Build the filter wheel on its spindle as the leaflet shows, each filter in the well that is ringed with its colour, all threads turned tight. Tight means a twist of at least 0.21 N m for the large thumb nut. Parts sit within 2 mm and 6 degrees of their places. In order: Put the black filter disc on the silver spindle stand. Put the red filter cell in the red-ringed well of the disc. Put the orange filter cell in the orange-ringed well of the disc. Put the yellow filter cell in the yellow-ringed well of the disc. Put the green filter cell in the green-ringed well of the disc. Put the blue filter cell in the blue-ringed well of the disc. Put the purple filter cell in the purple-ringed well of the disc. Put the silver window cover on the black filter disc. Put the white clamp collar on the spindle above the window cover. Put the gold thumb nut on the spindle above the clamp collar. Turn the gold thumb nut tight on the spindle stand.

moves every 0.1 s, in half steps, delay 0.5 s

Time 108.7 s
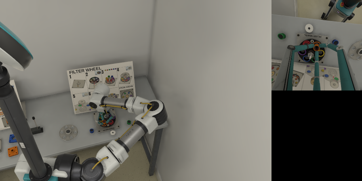C550 R467871494500600500401500512021t500483699i514508699m484509699e534769440

R499512496
R497512497
R499512499
hold
hold
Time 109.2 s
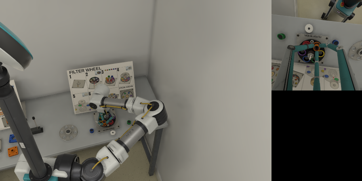C550 R467872494500600500401500512021t500483699i514508699m484509699e534769439

hold
Rt500506498i493495497m507495497
Rt500502499i498498499m502498499
Rt500499500i501500500m499500500
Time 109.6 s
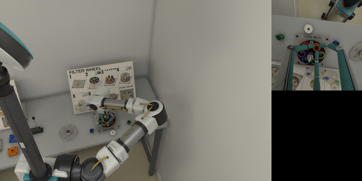C550 R467874494500600500401500512021t500483699i514508699m484509699e534771440

Rt500499500i501501500m499501500
Rt500498500i502501500m499501500
Rt500498500i502501500m498501500
Rt500495500i506504500m496503500
Rt500494500i507504500m495503500
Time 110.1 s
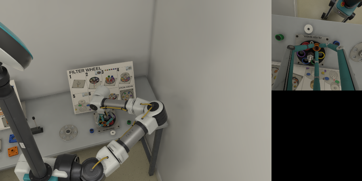C550 R467874494500600500401500512023t500482699i514508699m483510699e534771440

Rt500493501m497502500
Rt500493501i501501500m500499500
R499496499t500493501m501499500
R500480497t500492502i499499500
